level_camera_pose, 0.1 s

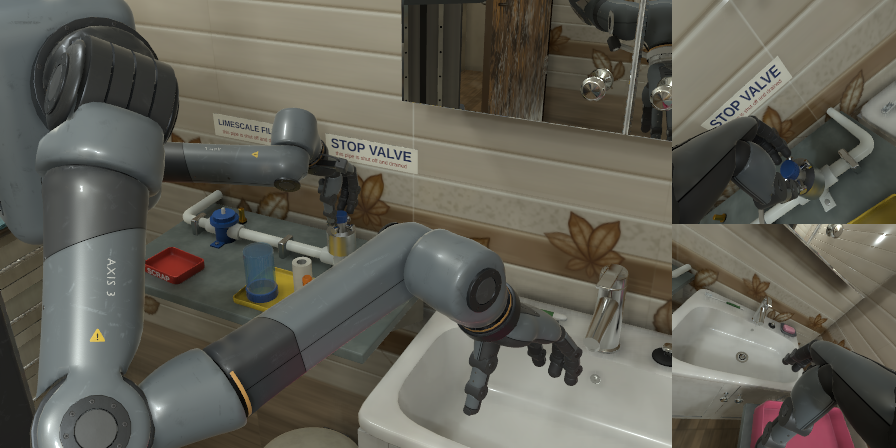R 172 603 716, 0 100 1, 82 0 57, 96, tips 17 -13 122, 29 106 123, 6 107 125, -18 107 121. L -25 692 1319, -1 100 2, -51 1 -86, 33, tips 17 -22 124, 26 -71 125, 6 -71 124, -13 -41 61. Base. Camera 819, -2 48 88, 100 5 0
R543651429500600501582500557096t500500500i500500500m500500500r500500500 L494673580499600502449501414033t500500500i500500500m500500500r500500500 B500500500

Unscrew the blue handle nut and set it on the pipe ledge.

L494673580500600501416500447033r500501505
